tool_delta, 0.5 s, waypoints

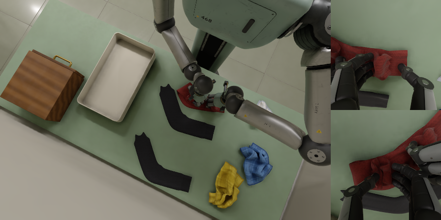R 158 969 207, 0 100 1, 63 1 -78, 28, tips 0 -24 145, 23 22 147, 0 22 147, -23 22 147. L 278 983 169, -3 100 0, 97 3 -23, 56, tips 0 37 145, 23 -36 146, 0 -36 146, -23 -36 146. Base. Camera 1783, 0 99 14, 100 0 0

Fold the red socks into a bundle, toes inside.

R500504500500500500499t500501500i500500500m500500500r500500500 L500501503499500500497t500498500i500502501m500502501r500502501
